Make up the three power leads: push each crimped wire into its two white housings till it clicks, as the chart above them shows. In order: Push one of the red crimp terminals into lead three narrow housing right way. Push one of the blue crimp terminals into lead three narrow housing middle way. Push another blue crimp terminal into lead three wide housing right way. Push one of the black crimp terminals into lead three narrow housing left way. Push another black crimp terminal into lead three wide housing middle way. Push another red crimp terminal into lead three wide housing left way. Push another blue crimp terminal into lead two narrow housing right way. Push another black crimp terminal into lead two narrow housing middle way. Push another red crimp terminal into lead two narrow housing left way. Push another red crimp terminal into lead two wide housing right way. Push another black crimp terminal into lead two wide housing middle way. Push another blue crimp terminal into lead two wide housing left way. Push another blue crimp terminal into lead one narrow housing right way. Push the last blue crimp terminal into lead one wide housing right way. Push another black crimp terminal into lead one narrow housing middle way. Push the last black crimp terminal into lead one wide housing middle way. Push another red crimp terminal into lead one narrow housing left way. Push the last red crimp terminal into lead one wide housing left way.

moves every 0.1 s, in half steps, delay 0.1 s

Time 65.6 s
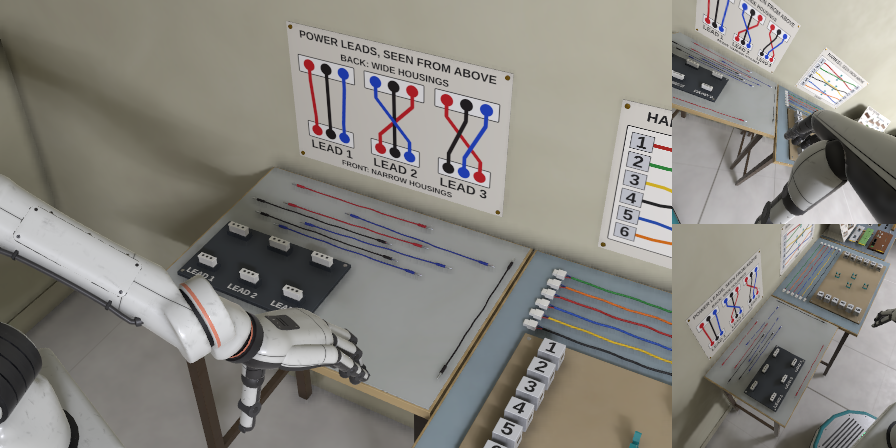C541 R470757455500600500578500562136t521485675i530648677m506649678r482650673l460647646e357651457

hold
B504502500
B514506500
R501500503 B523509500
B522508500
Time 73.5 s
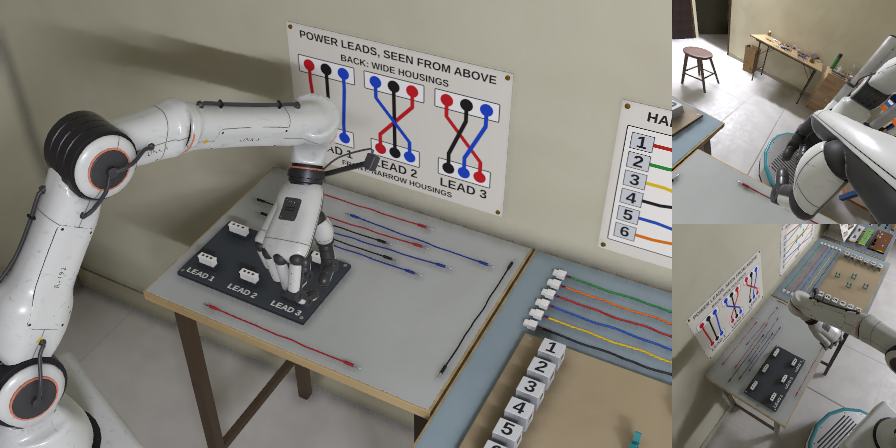C541 R478776523517598489449500414004t524548655i525585657m509562606r486557594l470555585e406678497

R498538499e500542500
R498538499e500542500
R499540497e500542500
R499540497e500542500
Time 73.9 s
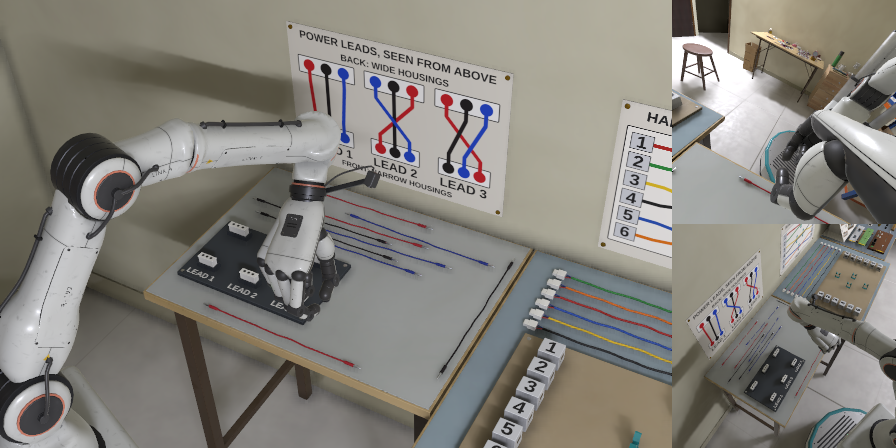C541 R478785524517598489449500414004t524548655i525585657m509562606r486557594l470555585e406687497

R499538497e500542500
R500528500e498540499
R498516499e498528499
hold
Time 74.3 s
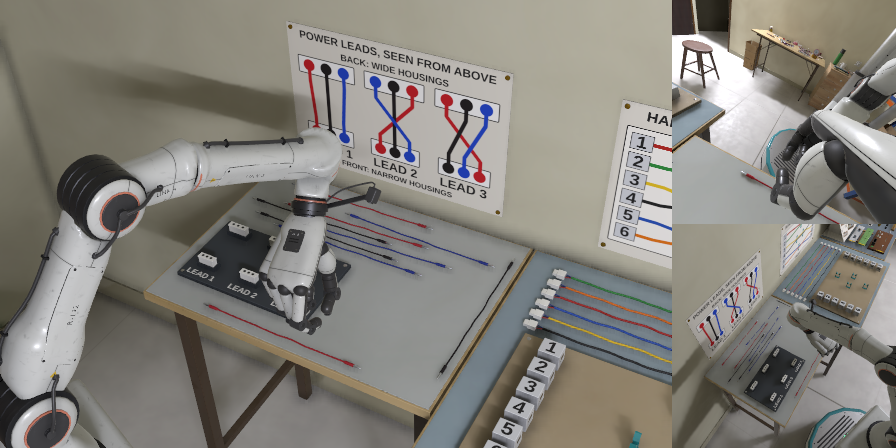C541 R478793524517598489449500414004t524548655i525585657m509562606r486557594l470555585e406696497

hold
R501500498
hold
hold
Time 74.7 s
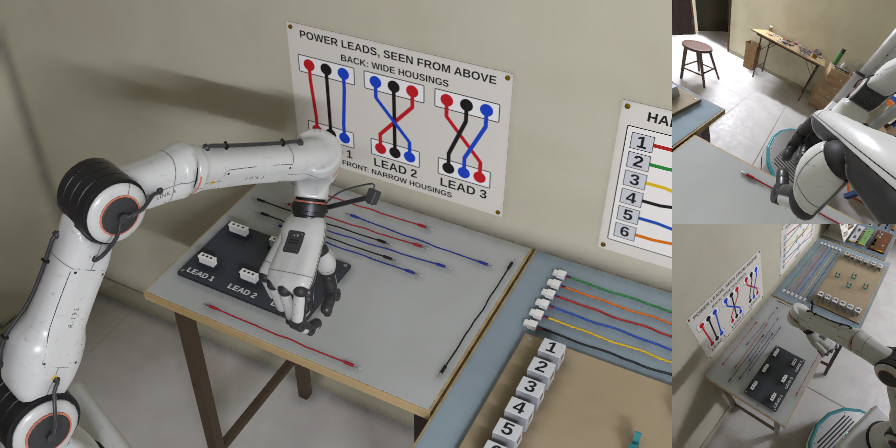C541 R478793524517598489449500414004t524548655i525585657m509562606r486557594l470555585e406698497

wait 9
R499500497
hold
hold
hold
R511522493495502492500
R526548488490502482500
R533562487487504478500
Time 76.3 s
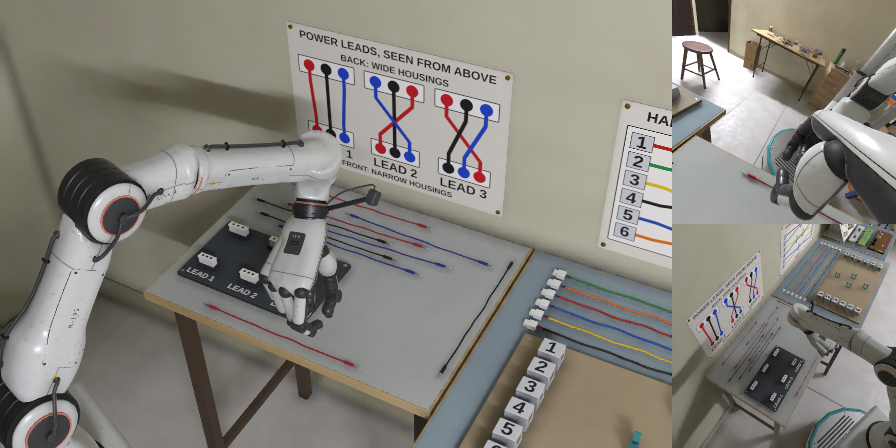C541 R479795523520597488448500414004t524548655i525585657m509562606r486557594l470555585e407698497

R531560488487504478500
R525558489490504485500
R517552491496502491500
R510540495
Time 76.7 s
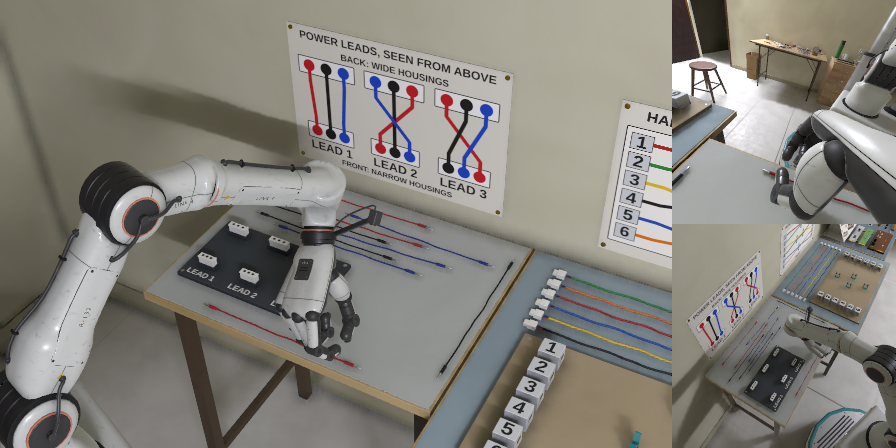C541 R487808520532592478446499416004t524548655i525585657m509562606r486557594l470555585e412704503

R502532497
R499518497
R498508499
R498502499
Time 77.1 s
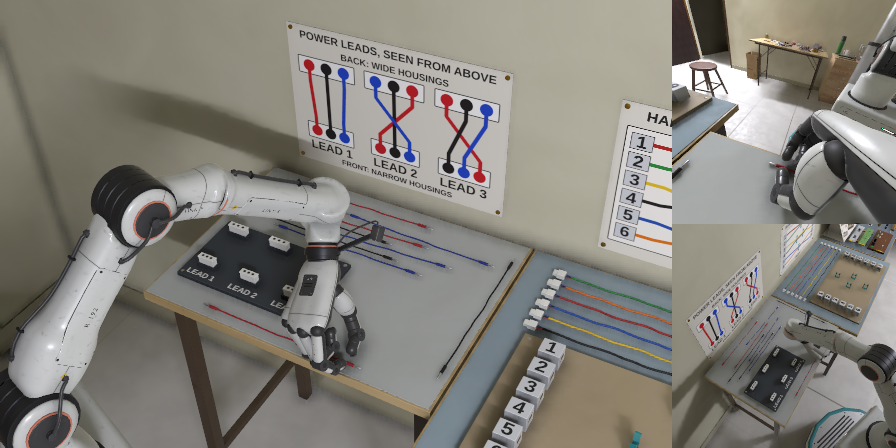C541 R488816519534591477445500416004t524548655i525585657m509562606r486557594l470555585e414707505

hold
R499500497
hold
hold
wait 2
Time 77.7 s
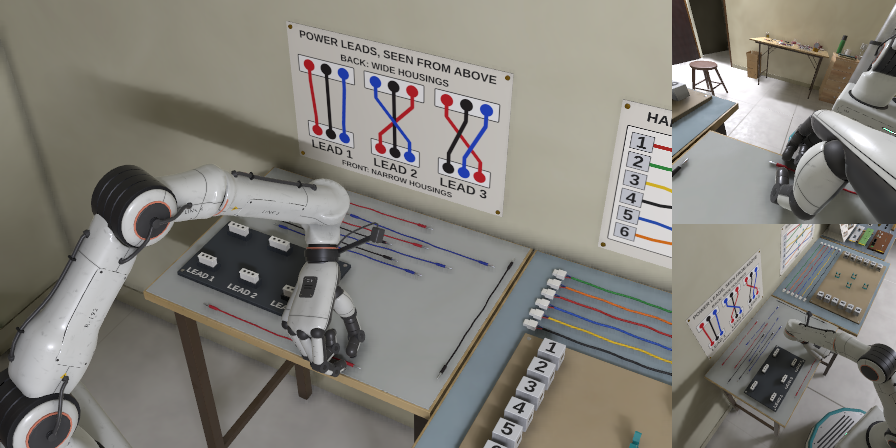C541 R488817519534591478446500416004t524548655i525585657m509562606r486557594l470555585e414707505

R500500500
R500502500
R498502499
R499502497
R499502497
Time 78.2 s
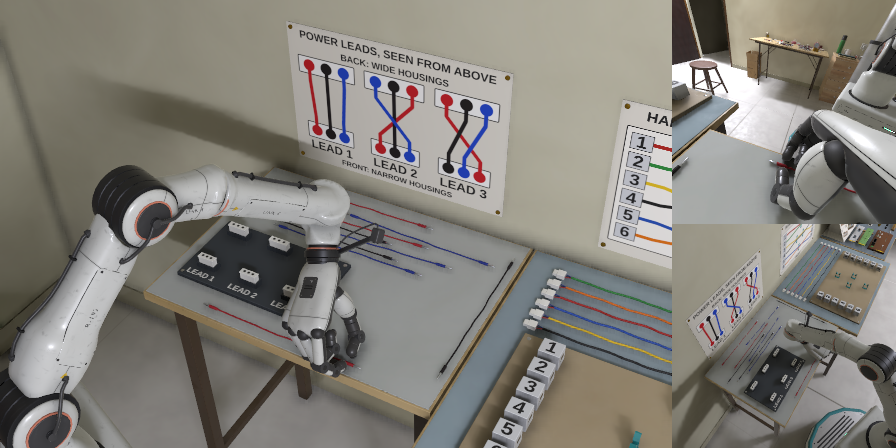C541 R488817520534591478446500416004t524548655i525585657m509562606r486557594l470555585e414707505

hold
R498500499
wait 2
Rt500505500i501495500
hold
Ri500495500
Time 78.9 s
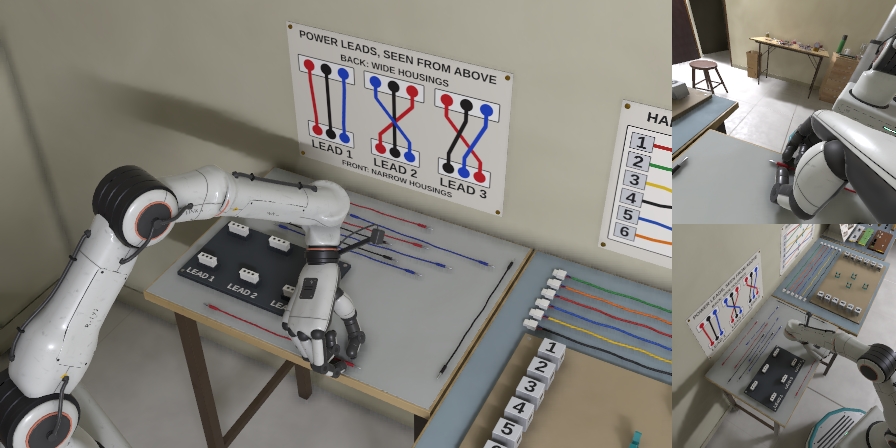C541 R488817519534591478446500416002t525549654i526584657m509562606r486557594l470555585e415707505

Rt499503500i500495500
R499500497i500495500
Rt500503500i501495500
Rt500503500i501496500
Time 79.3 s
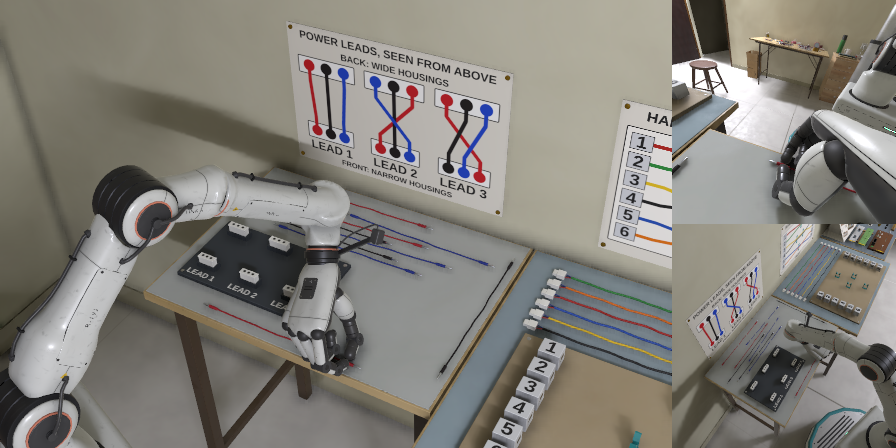C541 R488818519534591478446500416000t524554654i526578657m509561605r486557594l470555585e415707505

Rt500504500i500497500
Rt500500499i500498499
Rt500503498i500496497m500500497r500500497l500500498
Rt501506496i502493495m500499495r500500496l501500496
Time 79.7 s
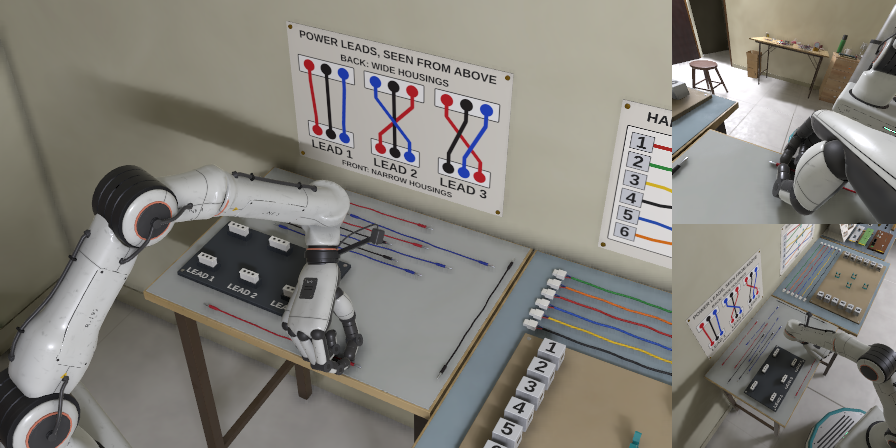C541 R488817519534591478446500416000t524555655i526576657m509561605r486557594l470555585e414707505

Rt501508497i502493496r500500496
Ri501493496m500500495r500500496l501501496
Rm500500495r500500496l501501496
Rr500500496
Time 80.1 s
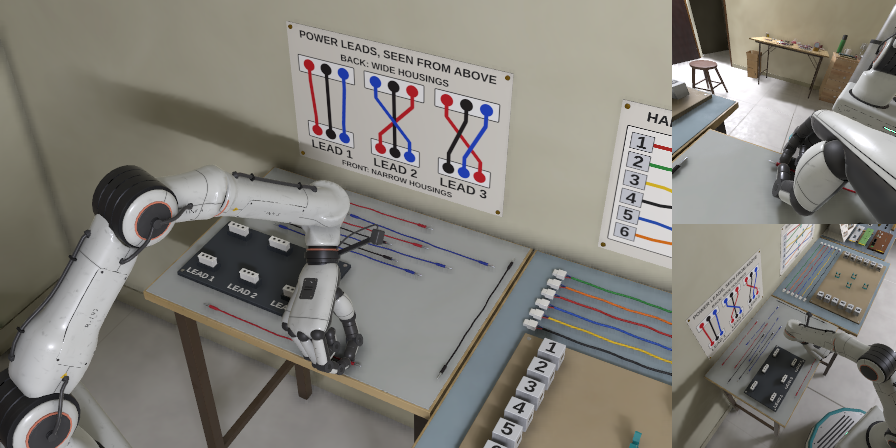C541 R488818519534591478446500416000t525555654i527575656m509561600r486557589l470556580e415707505

Rm500500496r500501496l500501497
Rm500500496r499501496l500501497
R498490499501500498500t501509496i501492496m500500496r499501496l500501497
R498476499504500498500m500501496r499501497l500501497
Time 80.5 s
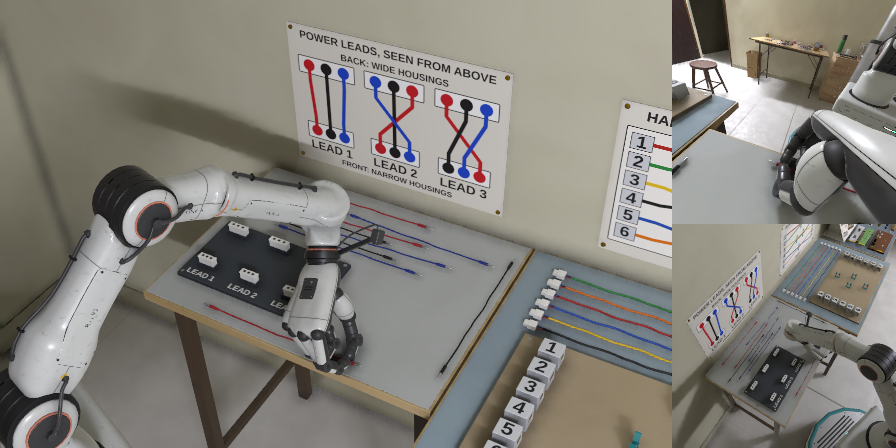C541 R488818519534591478446500416000t524555654i526575656m509561594r486557584l470557576e415707505

R501456498508498498500t501506497i501494497r500502497
R502440497515496502500t501504498i501496498m500502498l500501498
R504424498531488514500m500502498r500502499
R509414496549476527500t501506497i501495497r499502499
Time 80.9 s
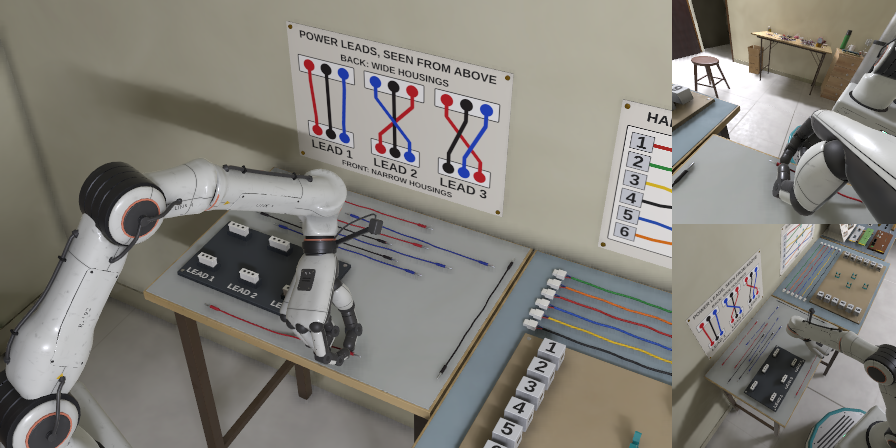C541 R488809520535592485447506415000t524555655i526575657m509562590r486559580l469559573e410702500

R513408494562466533500t501507496i501493496r499502499
R513418494566458530500t501508496i501492496
R514426497567452524500t502509495
R511436497564448513500
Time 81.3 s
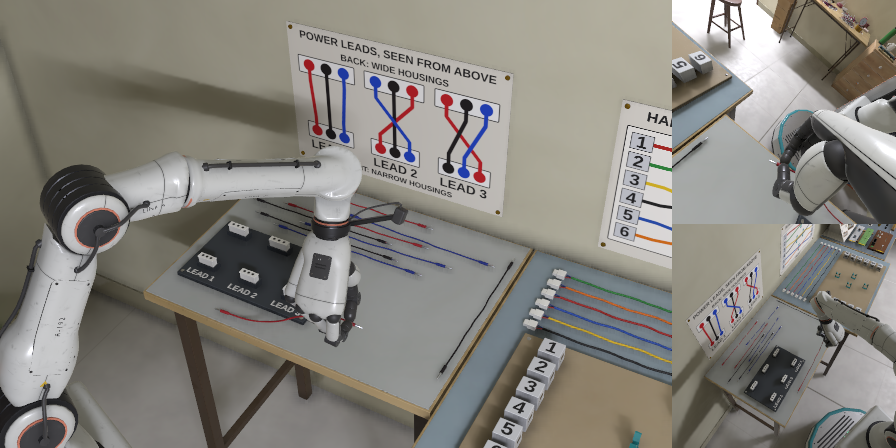C541 R489791522512594531464533413000t524555655i526575656m509564589r486561579l469559572e403691483

R511440497563448503500
R510444499560448494500
R512442500560446485500
R509444501559446475500
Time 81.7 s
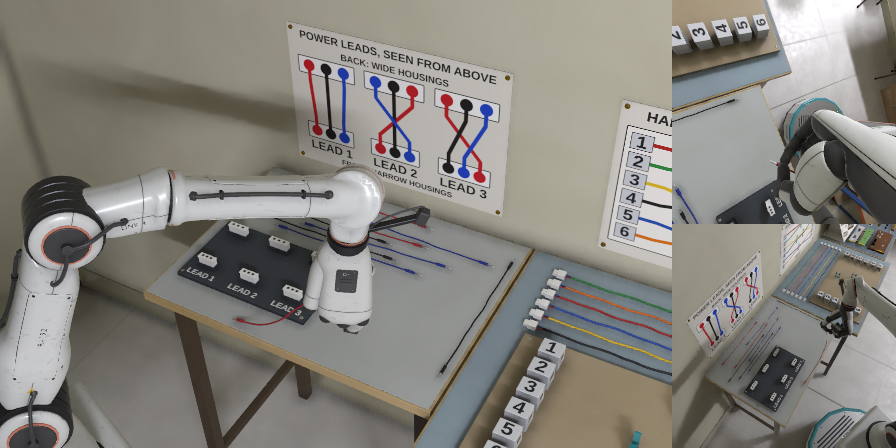C541 R491777524486569571494571429000t524555655i526575657m509564588r486561579l469559572e399688473

R509446501556448466500
R510444503553450457500
R509442505551452449500
R508440507548456443500
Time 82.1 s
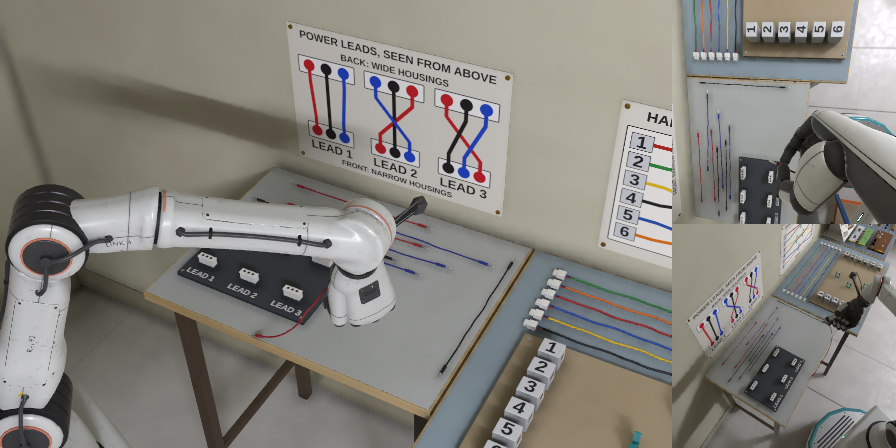C541 R492763526466542584535589470000t524555655i526575657m509564588r486561579l469559572e397687467

R508436507542460434500
R507434509536466428500
R509428512531470425500
R510424518529474420500
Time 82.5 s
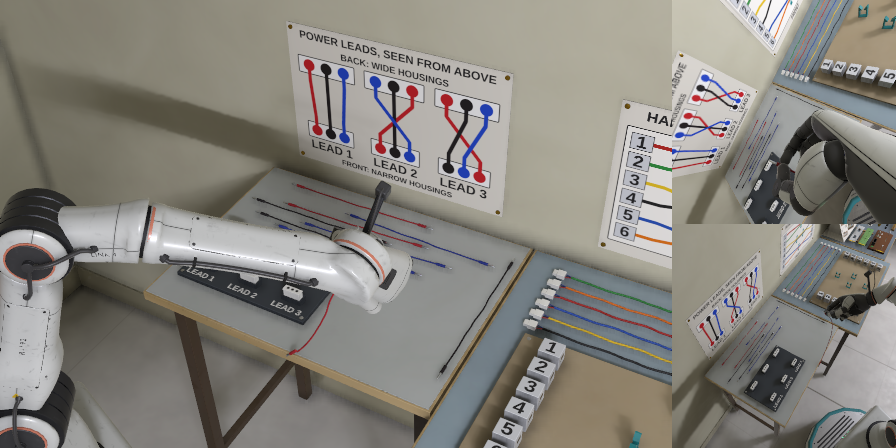C541 R493749528455535583576563515000t524555655i526575657m509564588r486561579l469559572e393686464

R524424538524476421500
R541424564519476425500
R559448592514476445500
R572488606508480475500
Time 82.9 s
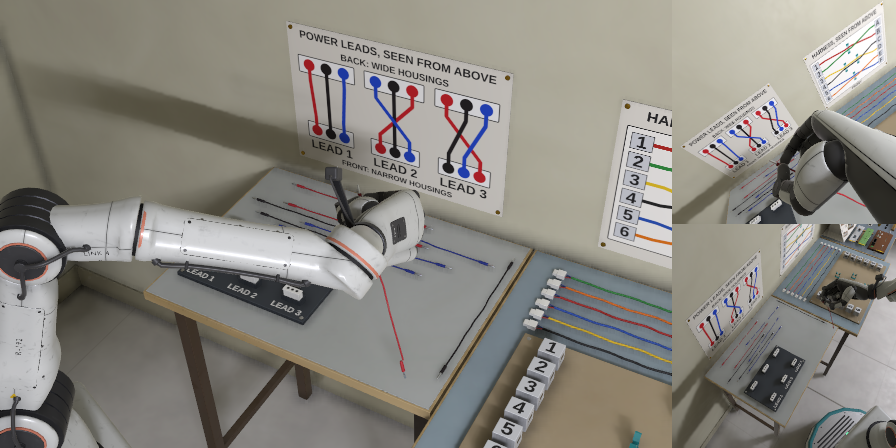C541 R500732536461546580591506541000t525555655i526575657m509564588r486561579l469559572e394686464

R576520615506482490500
R565556613504484498500
R542588597499484502500
R492614544487480495500
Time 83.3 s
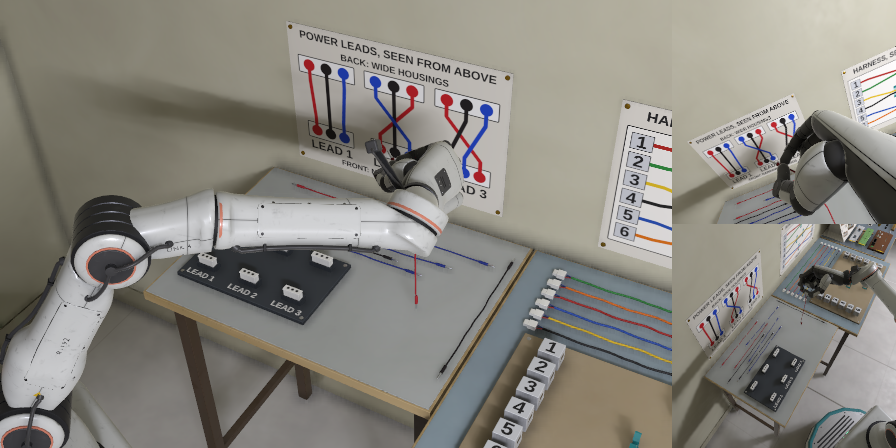C541 R515736559454550574583493556000t525555655i526575657m509564588r486561579l469559572e418698472

R446624500471472483500
R424608483451464477500
R426584488435462475500
R442558496427474477500
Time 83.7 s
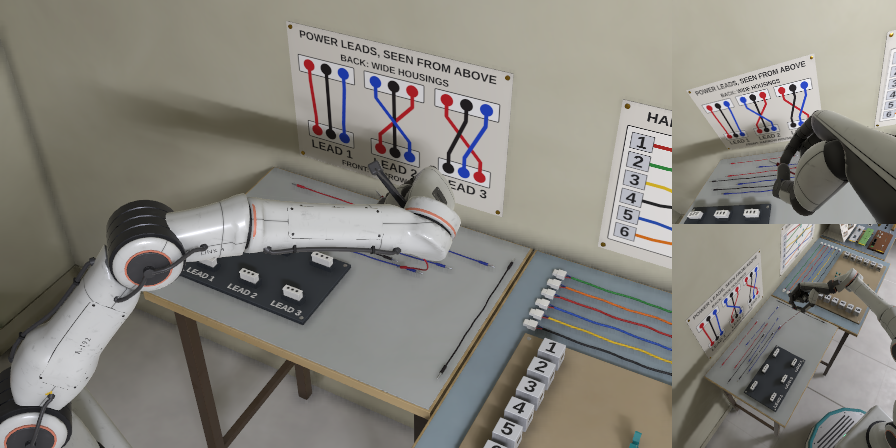C541 R507761562446568550568500573000t525555655i526575657m509564588r486561579l469559572e423702478

R453540500425486478500
R460528504426494476500
R459528506429502471500
R460526509432508469500
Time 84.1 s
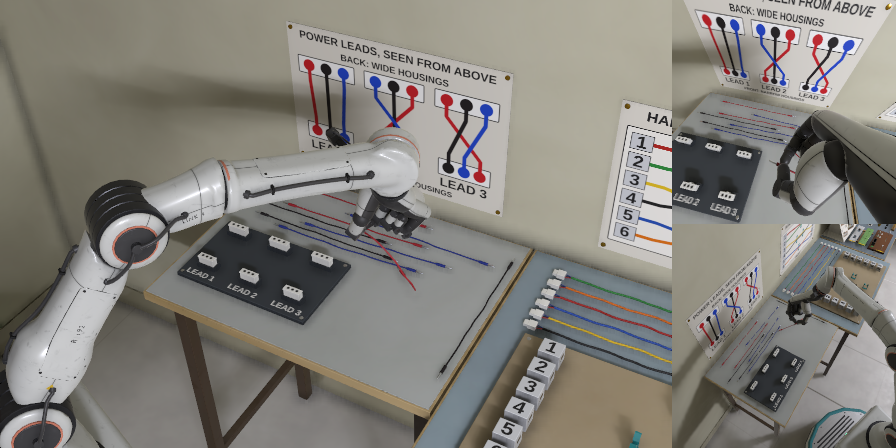C541 R496773559455590500561530574000t525555655i526575657m509564588r486561579l469559572e415699486

R457524509437506462500
R460524509443502454500
R457524509447500448500
R455524508454492444500
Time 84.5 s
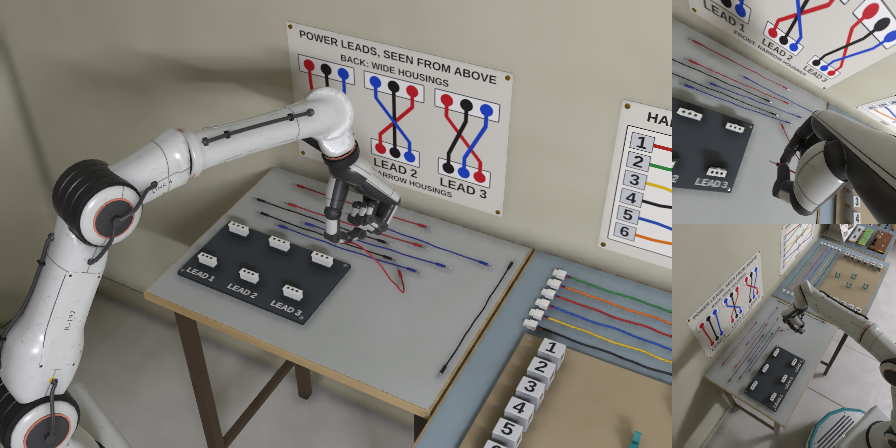C541 R489779558479589461574541553000t525555655i526575657m509564588r486561579l469559572e404695494

R455526508458484442500
R454528507463478441500
R451530508469470442500
R451530503475462445500
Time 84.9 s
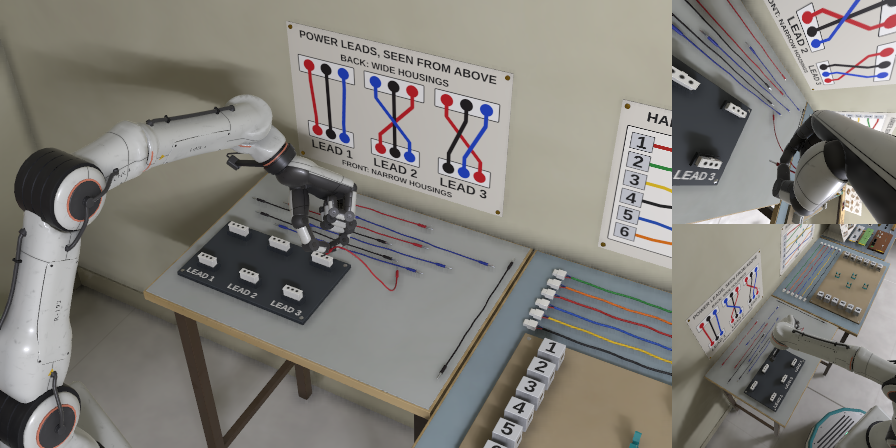C541 R482784558520574435583522551000t525555655i526575657m509564588r486561579l469559572e391692498

R451536501480454448500
R447540499488448458500t501510494
R443544498492446467500
R447542499493458480500
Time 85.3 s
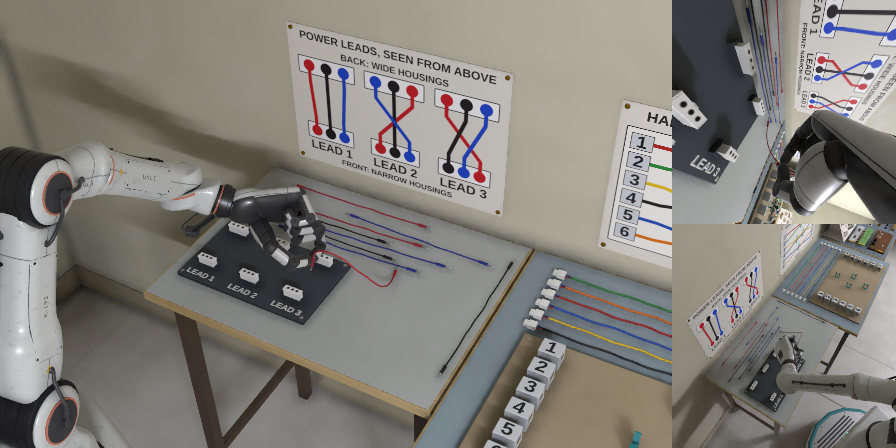C541 R474790559564549441567502574000t525555655i526575657m509564588r486561579l469559572e381689495

R456538499492474493500
R473526498494488499500
R491510499
hold
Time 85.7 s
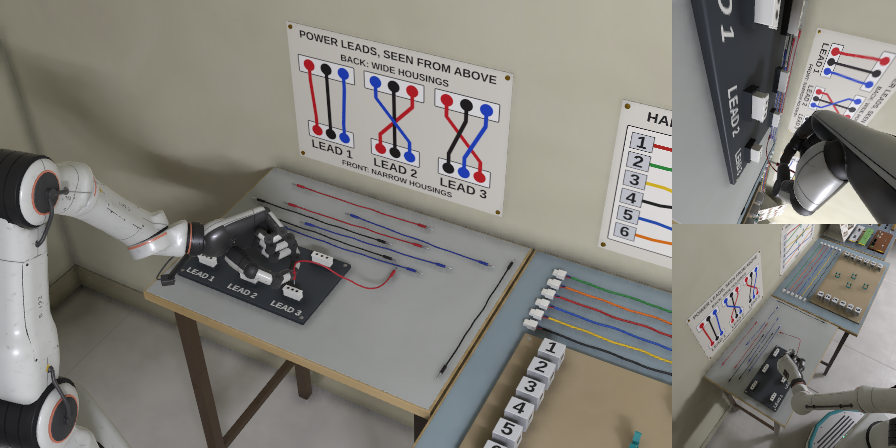C541 R465797559580539455549500587000t524555654i526575657m509564588r486561579l469559572e378688494

Rt501507496i501495498
Rt500505497i500498499
hold
hold
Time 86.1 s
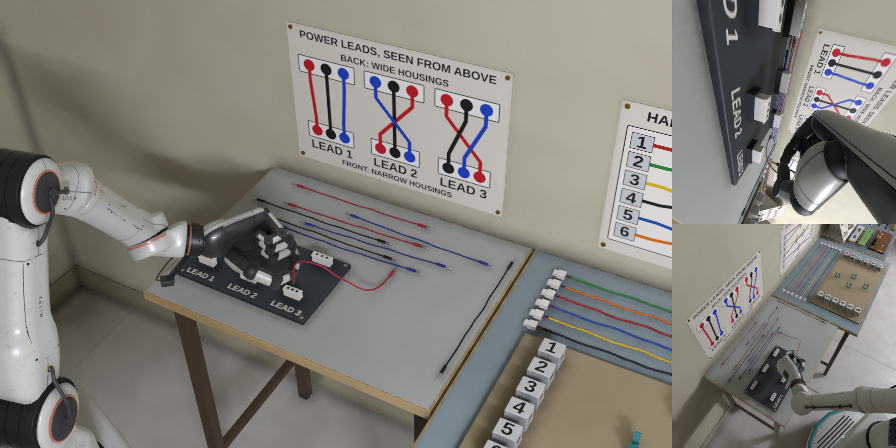C541 R465797559580539455549501587000t524555655i526575657m509564588r486561579l469559572e378688495

Rm500500501
hold
R500498500
hold
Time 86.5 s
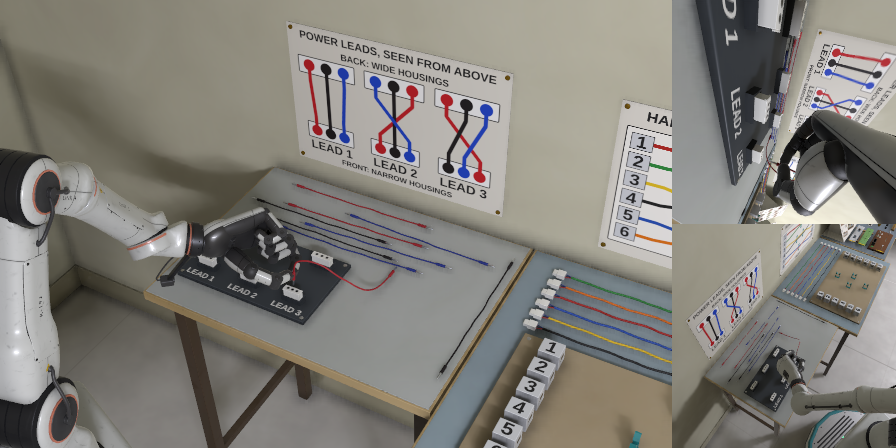C541 R465797559580539455549501587000t524555654i526575657m509564589r486561579l469559572e378688495

R501498498
hold
hold
hold
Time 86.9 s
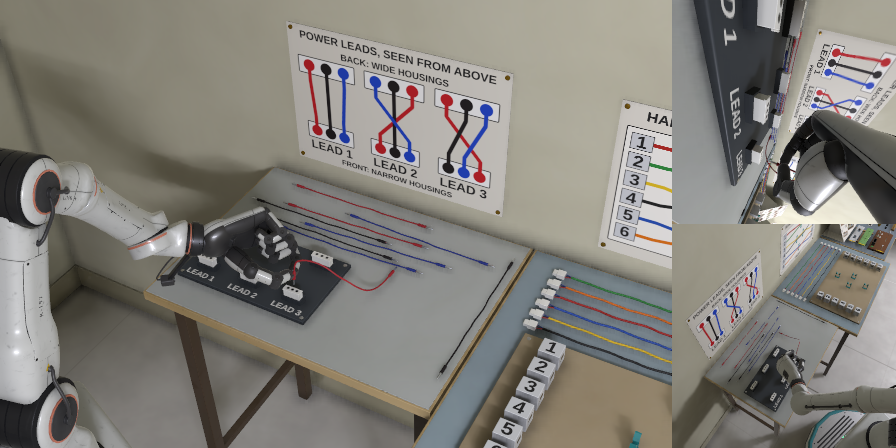C541 R465797560580539455549501587000t524555654i526575657m509564589r486561579l469559572e379688495

hold
hold
R501500498501500498500
R502504497499500495500
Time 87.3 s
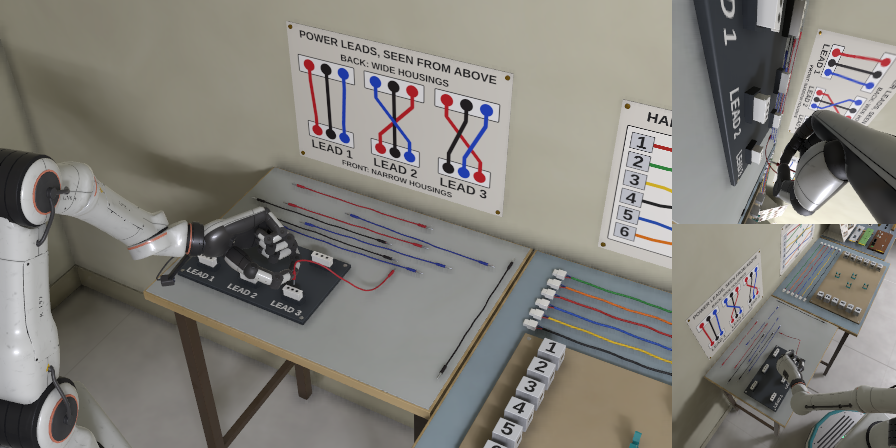C541 R465797560580539455549501587000t524555654i526575657m509564589r486561579l469559572e379688495

R502508497
R502510497499500497500
R502510497t501504497
R502508497
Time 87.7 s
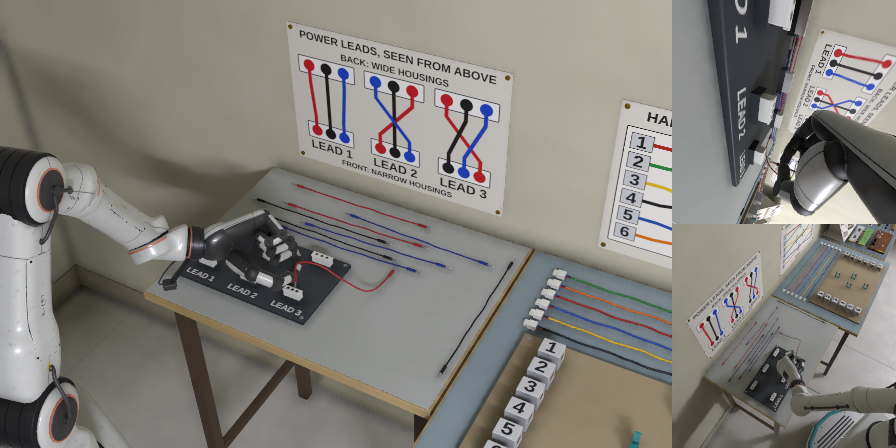C541 R466799560581537455549500587000t524555654i526575657m509564589r486561579l469559572e379689497

R502506497
R502504497
R499504497
R499504497
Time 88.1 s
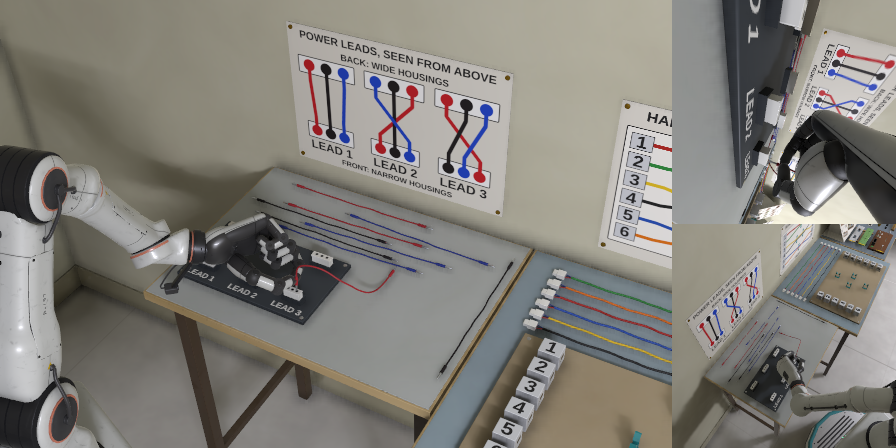C541 R466800559581536455549500587000t524555654i526575657m509564589r486561579l469559572e380690499

hold
R501502498
R501504498
R499504497
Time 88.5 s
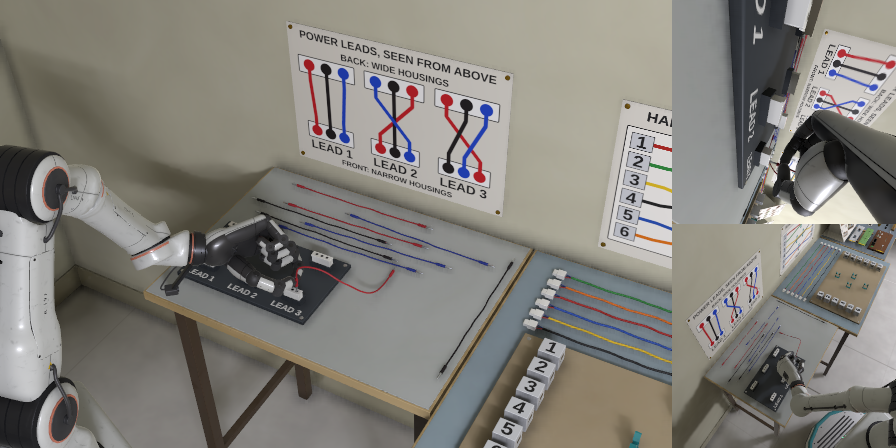C541 R466801559581536455549500587000t524555654i526575657m509564589r486561579l469559572e380690499

R498502499
R498502499
R498504499t501505498i500496499
Ri501496499
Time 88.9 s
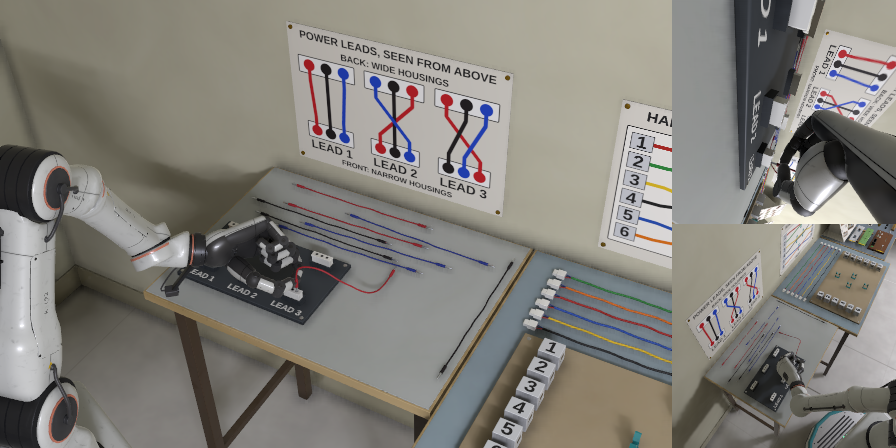C541 R466802559581536455549500587000t524555654i526576657m509564589r486561579l469559572e380691500

R501498498t502506497i501495498
hold
hold
hold
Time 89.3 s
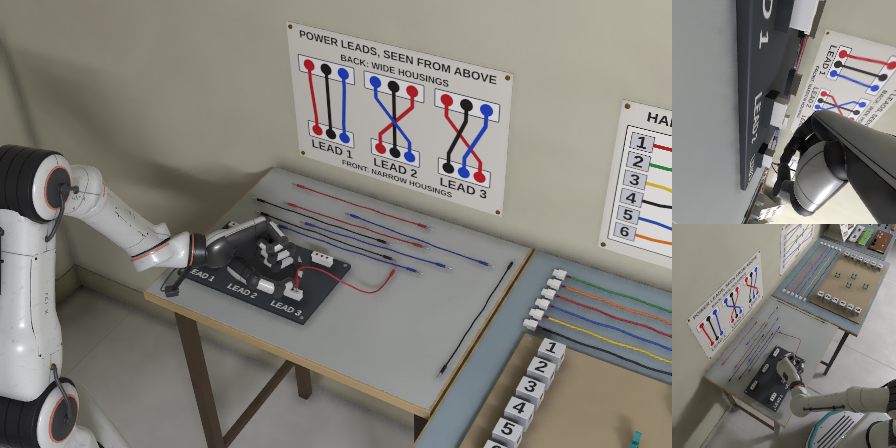C541 R466802559581536455549500587000t524555654i526576657m509564589r486561579l469559572e380691500

hold
hold
Rt502507496i501494496
Rt502510495i502491495
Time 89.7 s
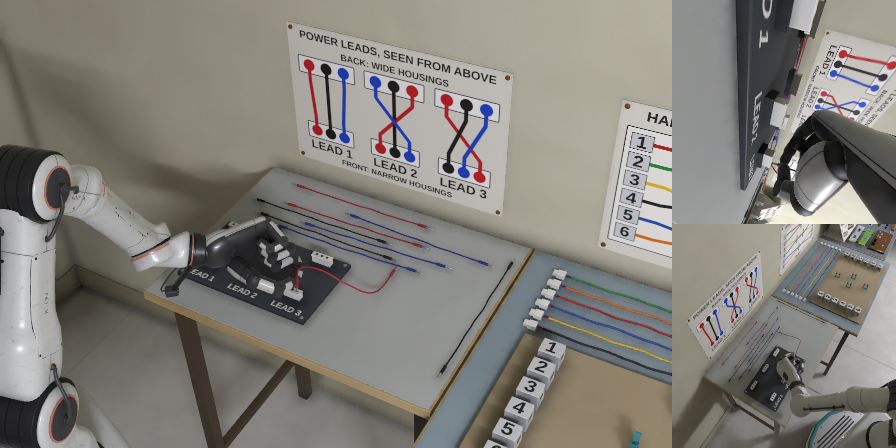C541 R466802559581536455549500587000t524555654i526576657m509564589r486561579l469559572e380691500

R500500496i502490495
hold
R499502497t502511494i501489494
Rt502514493i502487492
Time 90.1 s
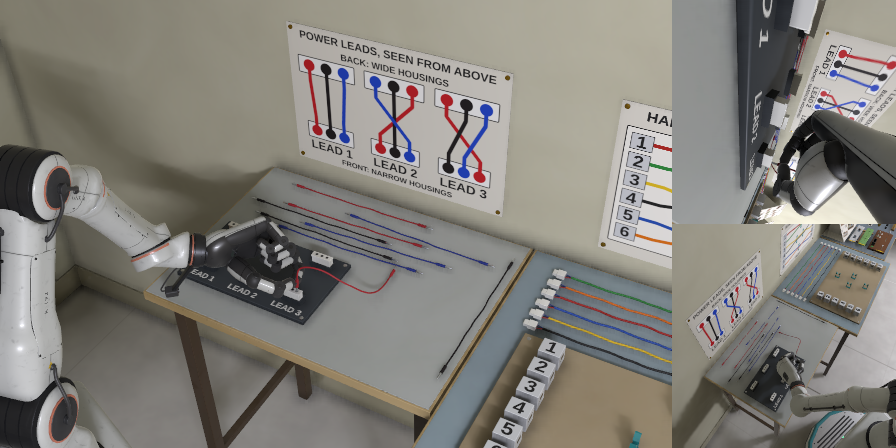C541 R466802559581536455549500587000t524555654i527576657m509564589r486561579l469559572e380691500

R499500497t503516491i503485490
Rt504518490i504483489
Rt504520488i504480487
R498502496t504522487i503478485
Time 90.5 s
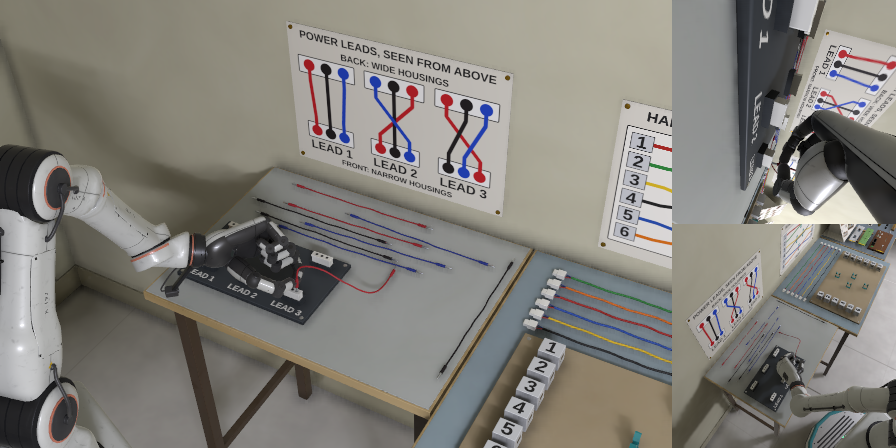C541 R466802559581536455549500587000t524556654i528576658m509564589r486561579l469559572e380691500

R499500497t505518490i504482489m500500499r500501499l500501500
hold
Rt505520488i505480487
Rt505522487i505478485
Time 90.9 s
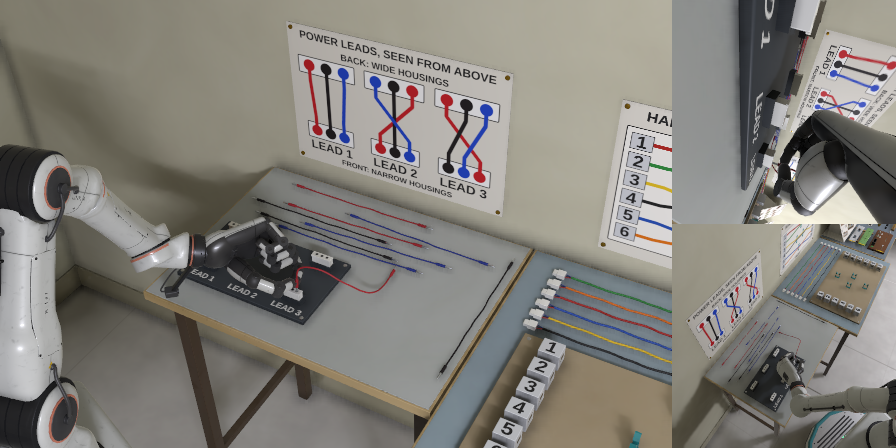C541 R466803559581536455549500587000t523556654i526576658m509564589r486562579l468560572e380691500

R499502497
R501502498501500498500
R499504497
R498504496503500499500
R499506495504500498500
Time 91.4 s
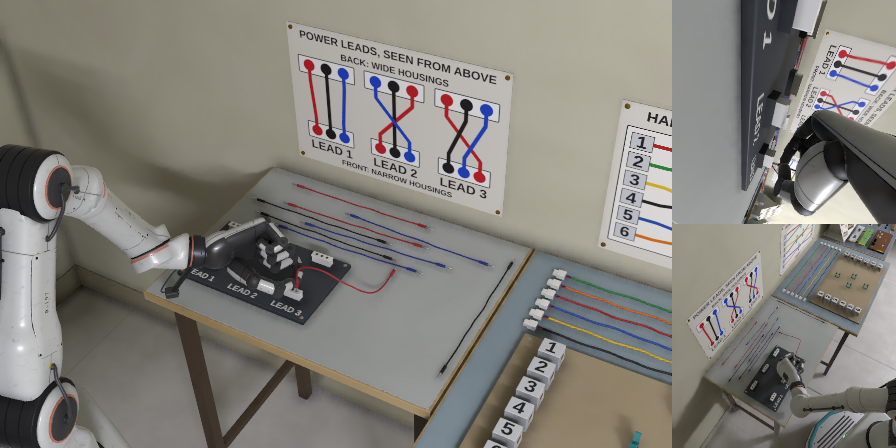C541 R466803559582536455549499587000t523556654i526576658m509564588r486562579l468560572e380691501

R498506492
R499506495501500498500
R499504497
R501506498
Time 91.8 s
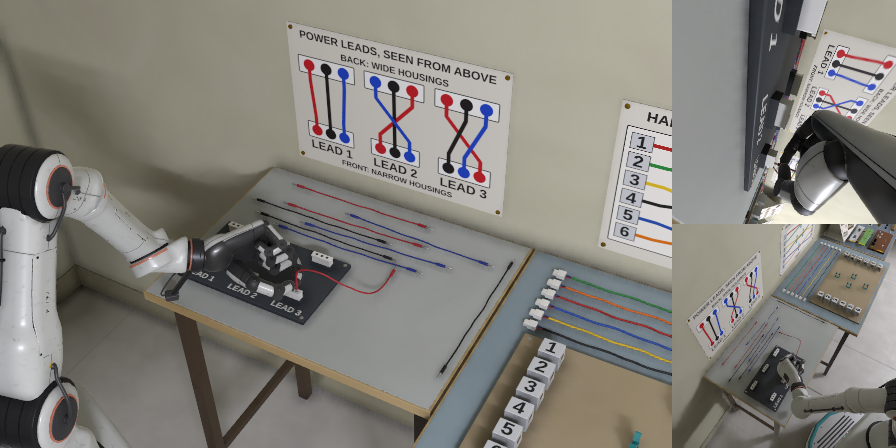C541 R466804559582536456549496587000t523556654i526576658m509564588r486562579l468560572e381692502

hold
R500508496500498500500
R500508493
R498510492500500500500
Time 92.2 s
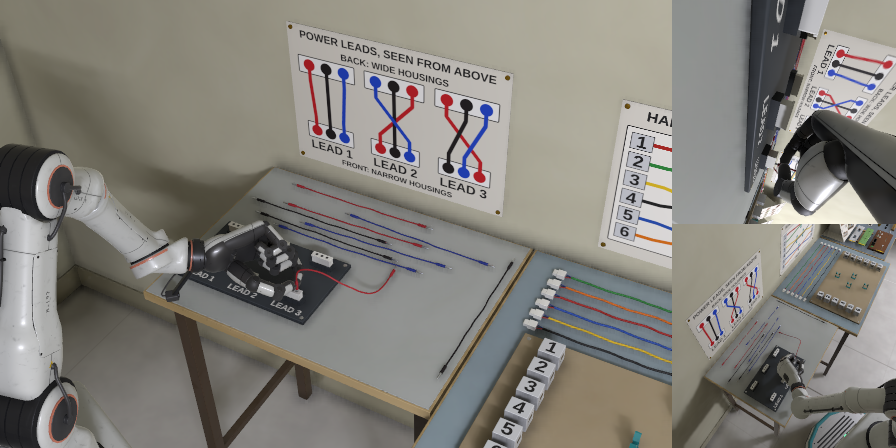C541 R466804559582536456548496587000t523556654i526576658m509564588r486562579l468560572e381692502

R498510492
R500510493
R500510496
R500512496
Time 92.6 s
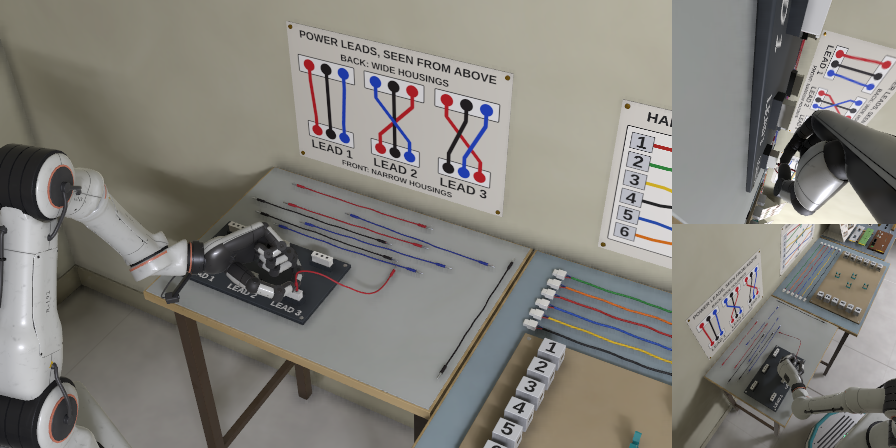C541 R466804559583536456548495587000t523556654i526576658m509564588r486562579l468560572e381692502

R502510497
R500506496
R499506495
R500508493
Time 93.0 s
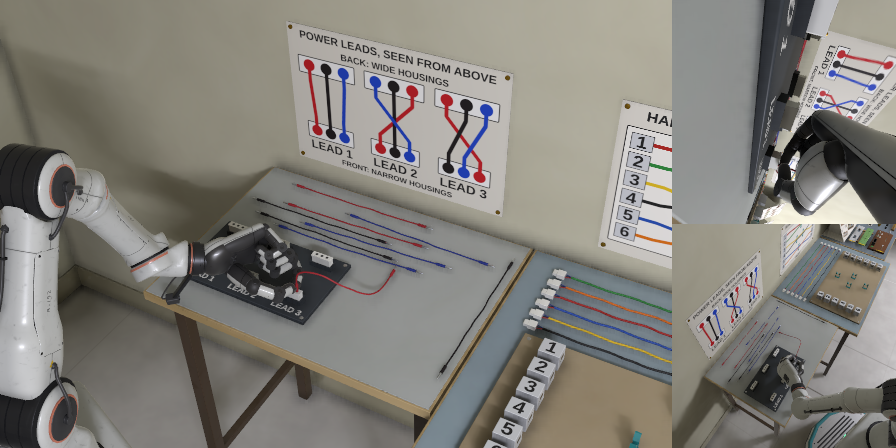C541 R466805559582536456548495587000t523556654i526576658m509564588r486562579l468560572e381692503

R498508492
R500510493
hold
R500510496
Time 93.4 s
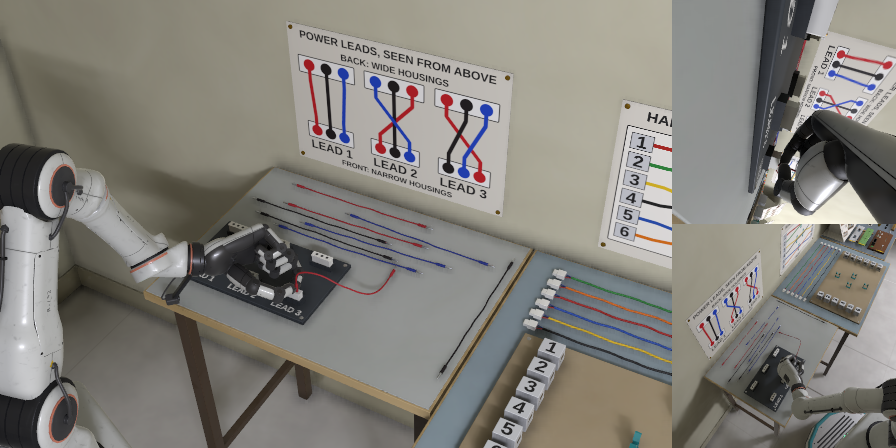C541 R466806559583536456548495587000t523556654i526576658m509564588r486562579l468560572e381692503

hold
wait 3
Rt503511494i502488493
R501508494t501500500i500499500
R501506494t500499500i500501500
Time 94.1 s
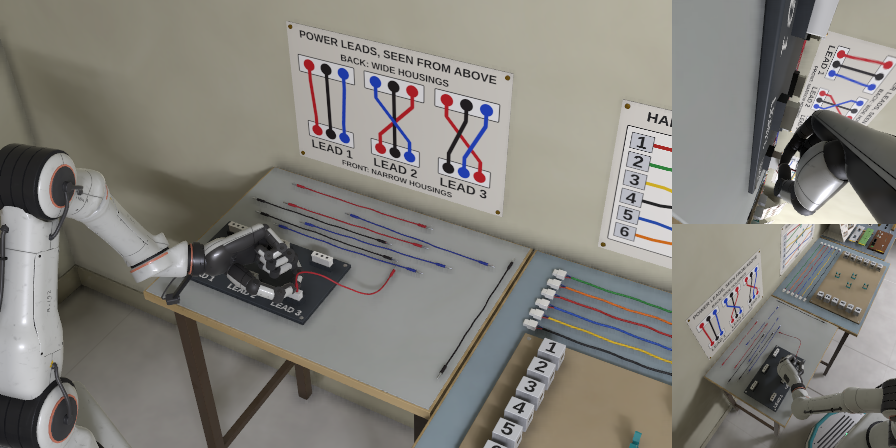C541 R466806559582536456548495587000t523556654i526576658m509564588r486562579l468560572e381693503

Rt501498500i500502500
R500502496t500497500i500503500
Rt500497500i500503500
R500500496t500492500i498510500m500499506r500498505l501498505
